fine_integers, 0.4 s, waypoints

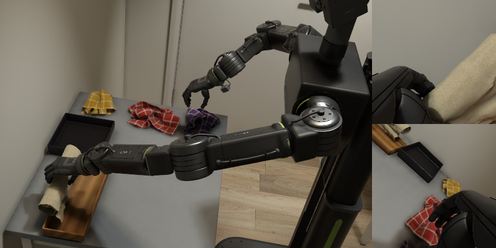R 390 -203 152, 0 0 -100, 100 0 0, 36, tips 12 15 104, 18 64 105, 3 64 105, -11 64 102, -23 66 92. L 739 177 79, 30 -3 -95, -95 4 -30, 41, tips 14 -12 105, 18 -66 105, 3 -65 105, -11 -63 102, -23 -62 92. Base. Camera 336 1093 1111, 5 -78 -63, -98 -15 11
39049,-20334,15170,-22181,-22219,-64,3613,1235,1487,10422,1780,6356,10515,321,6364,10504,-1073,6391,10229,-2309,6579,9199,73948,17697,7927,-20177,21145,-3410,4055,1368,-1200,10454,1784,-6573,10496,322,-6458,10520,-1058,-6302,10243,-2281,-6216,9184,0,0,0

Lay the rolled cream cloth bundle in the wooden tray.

39031,-20321,15181,-22181,-22220,-66,3637,1247,1465,10423,1777,6363,10513,324,6370,10501,-1001,6390,10229,-2301,6624,9197,73843,17713,6421,-20118,21096,-3452,2563,1307,-2067,10347,1781,-6195,10482,324,-6361,10509,-1030,-6024,10221,-2287,-6198,9184,2,5,1
